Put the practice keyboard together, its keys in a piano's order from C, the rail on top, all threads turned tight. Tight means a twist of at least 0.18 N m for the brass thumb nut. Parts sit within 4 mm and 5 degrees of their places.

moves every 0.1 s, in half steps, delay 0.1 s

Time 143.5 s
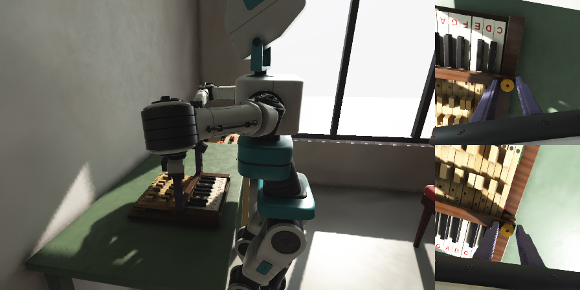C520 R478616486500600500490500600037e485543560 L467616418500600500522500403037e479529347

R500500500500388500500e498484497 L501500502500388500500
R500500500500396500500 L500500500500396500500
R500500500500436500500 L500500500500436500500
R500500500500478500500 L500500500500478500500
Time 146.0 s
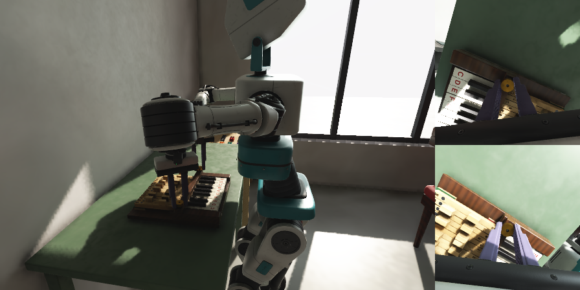C520 R478616486500600500599500516025e486546561 L467616418500600500404500471027e479528347

R500500500500610500500 L501500502500610500500
R500500500500610500500 L501500502500612500500
R500500500500610500500 L501500502500612500500e501494497
R500500500500612500500 L501500502500610500500
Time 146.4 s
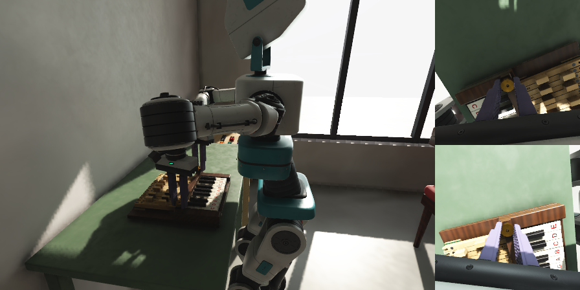C520 R479616486500600500578500438025e486548561 L467616418500600500414500551027e479528347

R500500500502612499500 L501500502500610500500
R498500501502610499500 L503500501500610500500e500496500
R498500501500610500500 L503500501500610500500
R498500501501612502500 L503500501500612500500
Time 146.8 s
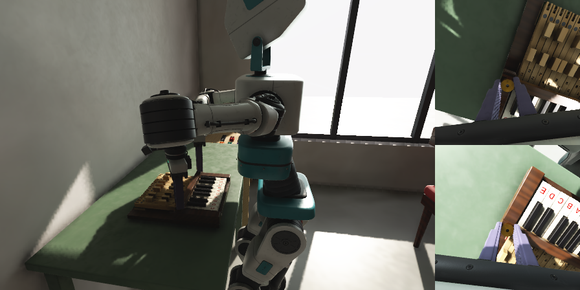C520 R479616486500600500507500400025e486551561 L467616418500600500479500598027e479527348

R498500501501612502500 L503500501500612500500e502494499
R498500501500610500500 L503500501500610500500
R498500501502610499500e501508497 L503500501500610500500
R498500501502610499500 L502500499500612500500
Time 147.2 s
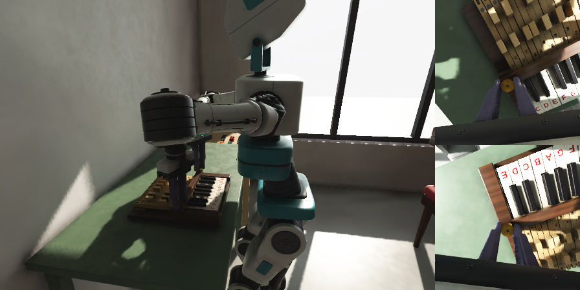C520 R479616486500600499431500428025e487554560 L467616419499600500558500581027e479526348

R498500501503604501512 L502500499500604500510
R498500501502566499500 L502500499500564500500
L502500499500522500500
hold
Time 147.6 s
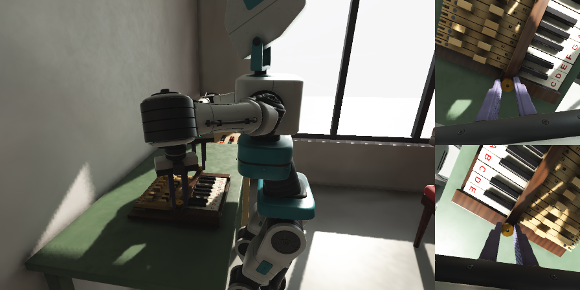C520 R478616486500600500402500480025e487556560 L467616419500600501594500534027e479526347

hold
hold
hold
hold
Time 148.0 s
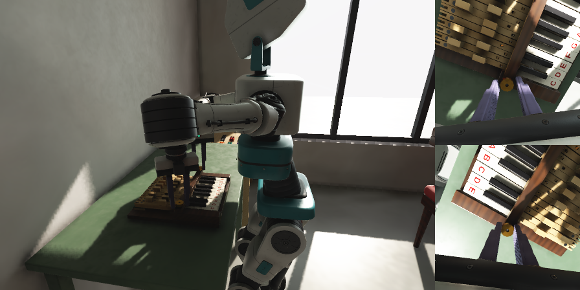C520 R478616486500600500402500480027e488556560 L467616418500600501594500534037e479526347

R500500500500500500500
hold
hold
hold
R500500500500454500500 L500500500500454500500e497494507
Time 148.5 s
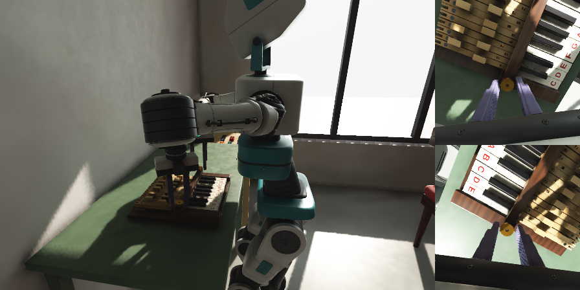C520 R478616486500600500402500480037e487556560 L467616418500600501594500534037e479526347

R500500500500408500500 L500500500499408498500
R500500500500390500500 L500500500499392498500
R502500499500390500500 L500500500500390500500e500502500
R502500499500390500500 L500500500500390500500
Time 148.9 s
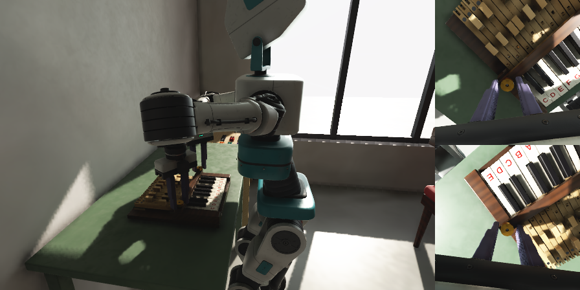C520 R478616486500600500426500432037e487554560 L467616418500600500563500578037e479526348

R500500500500388500500 L500500500500390500500
R498500501500388500500 L500500500500390500500e500502500
R500500500500390500500 L500500500500390500500
R500500500499390498500 L500500500502388499500
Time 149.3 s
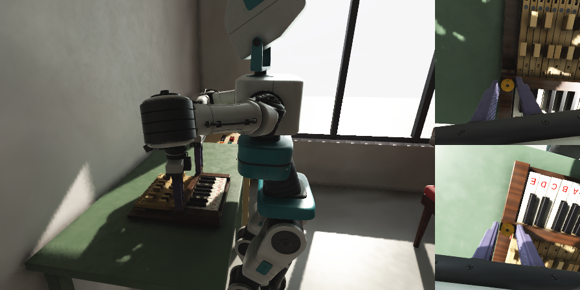C520 R478616486500600500501500400037e486551560 L467616418500600500485500599037e479527348

R500500500499390498500 L500500500502388499500e504500495
R500500500500390500500 L500500500500390500500
R501500502498390501500 L500500500500390500500
R500500500497390499500 L500502500500390500500e500502500
